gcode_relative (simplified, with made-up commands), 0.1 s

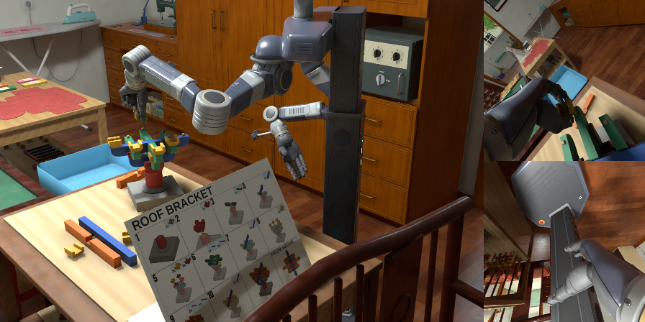R 85 -81 763, -42 90 -13, -31 -27 -91, 96, tips 15 -12 123, 21 106 124, 4 106 125, -13 107 122, -28 104 102. L 490 281 1050, 1 -2 -100, -64 77 -2, 31, tips 15 -22 124, 23 -68 126, 6 -69 125, -10 -42 56, -22 -42 51. Base. Camera -324 1762 1606, 28 -87 -40, -95 -30 -3

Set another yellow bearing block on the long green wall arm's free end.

T2 G91 G1 X0.1 Y0.1 Z-4.7 A0.0 B0.0 C0.0 S16.7
